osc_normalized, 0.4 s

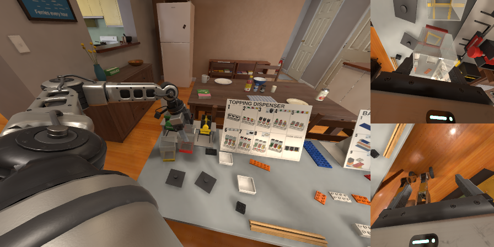R 271 -260 260, 0 0 -100, 0 -100 0, 110. L 405 352 198, 21 -28 -94, 82 58 1, 76. Base. Head 45 38. Camera 101 61 579, 56 56 -61, 71 -71 0

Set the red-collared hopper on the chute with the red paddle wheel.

[0.000, 0.000, 0.000, 0.000, 0.000, 0.000, -1.00, 0.189, 0.126, 0.478, 0.000, 0.000, 0.000, -0.19, 0.000, 0.000, 0.000, 0.000, 0.000]
